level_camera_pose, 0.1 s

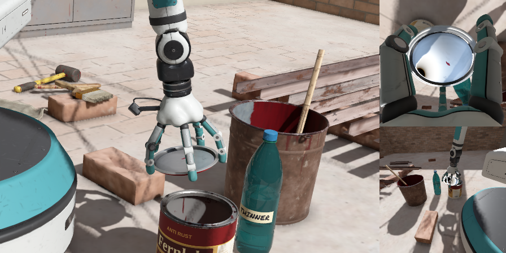R 45 539 1271, 20 98 2, 87 -18 47, 146, tips 0 -82 147, 93 -30 144, 48 65 147, -47 65 147, -93 -30 144. Camera 792, 4 34 94, 99 -10 0
R511635568520598502587482547146t500500500i500500500m500500500r500500500l500500500

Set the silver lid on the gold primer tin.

R516637556510600500590491543132t500509502m495494502r505494502
